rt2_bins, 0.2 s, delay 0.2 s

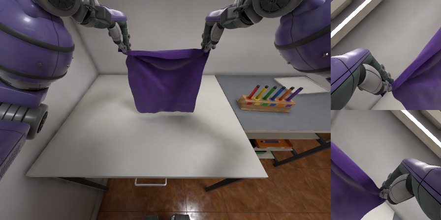R 572 -142 1182, 34 -1 -94, 90 29 32, 0, tips 18 44 123, 22 55 127, 4 47 125, -13 47 121. L 574 140 1182, 34 0 -94, -90 30 -33, 0, tips 15 -39 125, 24 -51 126, 7 -51 125, -11 -43 56. Base. Head 0 49. Camera 159 1 1327, 66 0 -75, 0 -100 0

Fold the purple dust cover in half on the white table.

0 128 128 128 128 128 128 255 128 128 128 128 128 128 128 128 128 128 128 128 128 128 128 128 128 128 255 128 128 128 128 128 128 128 128 128 128 128 128 115 107 128 128 128
